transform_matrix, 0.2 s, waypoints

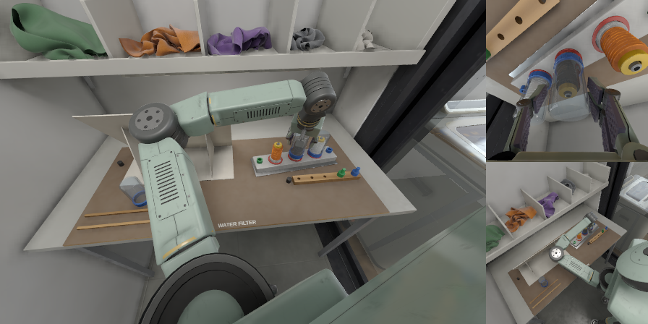R 566 -419 922, 29 -34 -90, 76 65 0, 64. Base. Head -24 47. Camera 229 -33 1308, 62 -28 -73, -41 -91 0
matrix: -0.586 0.757 0.287 0.566 0.678 0.653 -0.338 -0.419 -0.443 -0.004 -0.896 0.922; gripper: 0.064
base: 0.000 0.000 0.000
head: -0.421 0.821

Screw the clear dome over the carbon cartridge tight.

matrix: -0.569 0.792 0.222 0.566 0.738 0.611 -0.286 -0.419 -0.362 0.001 -0.932 0.923
